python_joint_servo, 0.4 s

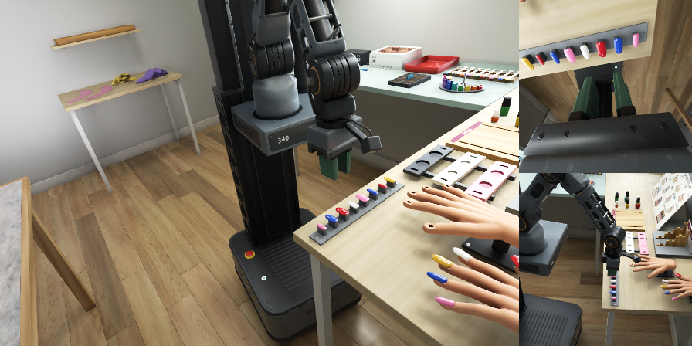R joints 10 26 115 0 39 -20, 461 -71 933, 0 0 -100, 18 -98 0, 24. Torso joints 531. Base. Camera 913 -390 1271, -81 28 -51, 41 90 -15
arm.servo_j([0.174, 0.452, 2.013, -0.001, 0.681, -0.357])
arm.gripper.move(0.024)
torso.move(0.531)
base.move(0.000, 0.000, 0.000)

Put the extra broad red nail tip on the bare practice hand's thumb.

arm.servo_j([0.158, 0.626, 1.995, -0.006, 0.523, -0.346])
